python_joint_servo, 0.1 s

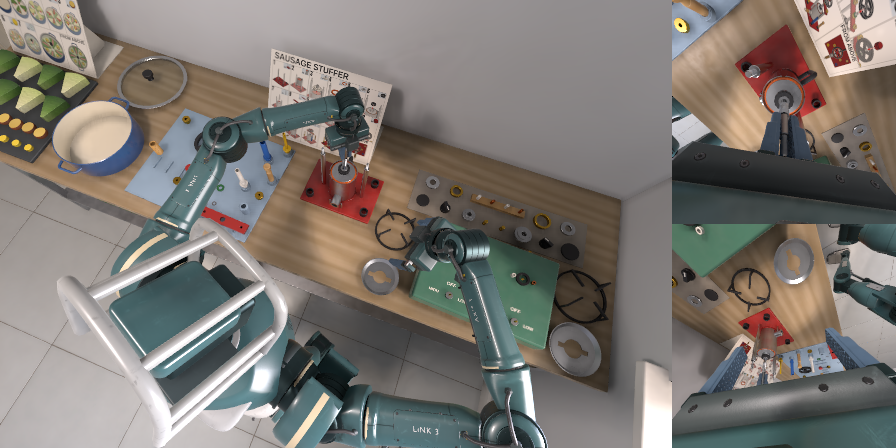R joints 126 57 -112 107 -56 72 -44, 441 -185 325, 10 41 -91, -100 2 -10, 110. L joints 101 14 -98 53 -78 92 -82, 596 113 244, -1 0 -100, 86 -50 0, 11. Torso joints 450. Base. Camera 135 -178 1081, 30 20 -93, 60 -80 2
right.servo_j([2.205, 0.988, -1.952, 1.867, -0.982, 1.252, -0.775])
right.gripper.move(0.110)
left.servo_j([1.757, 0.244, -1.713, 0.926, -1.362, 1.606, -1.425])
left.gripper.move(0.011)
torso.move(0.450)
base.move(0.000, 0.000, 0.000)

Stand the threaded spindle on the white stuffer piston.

left.servo_j([1.753, 0.247, -1.715, 0.934, -1.367, 1.600, -1.420])
left.gripper.move(0.000)
